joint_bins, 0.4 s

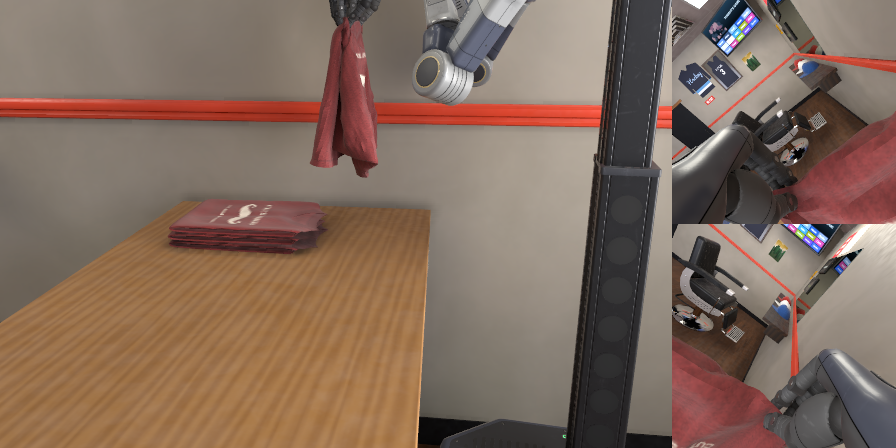R joints 33 39 -40 124 17 -93 19, 511 -168 1327, 37 4 -93, 92 10 37, 0, tips 21 35 125, 22 53 126, 2 48 126, -13 47 122, -27 49 109. L joints -15 39 -29 116 -26 -107 33, 487 34 1327, 37 4 -93, -92 -10 -37, 2, tips 12 -35 125, 21 -51 126, 3 -53 127, -13 -49 122, -28 -49 109. Torso joints 842. Base. Camera 105 1510 1309, 25 -93 -28, -97 -26 0

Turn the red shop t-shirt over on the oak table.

128 128 128 128 128 128 128 0 128 128 128 128 128 128 128 128 128 128 128 128 128 128 128 128 128 128 128 128 128 128 0 128 128 128 128 128 128 128 128 128 128 128 128 128 128 128 128 128 128 128
